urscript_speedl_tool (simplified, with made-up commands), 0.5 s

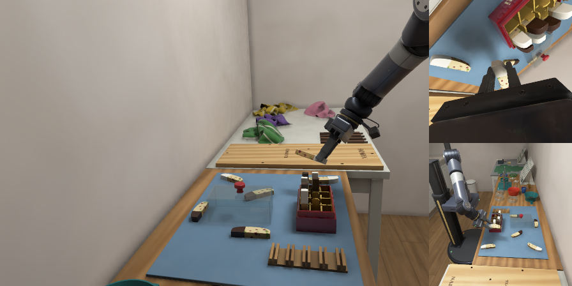R 292 336 941, -61 79 -7, -43 -40 -81, 26. Base. Camera 463, -2 27 96, 100 8 0

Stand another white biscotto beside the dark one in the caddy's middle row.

speedl(in_tool([-0.018, 0.124, -0.056, -0.37, -0.40, 1.48]), a=5)
rq_move(200)
set_base([0.000, 0.000, 0.000])
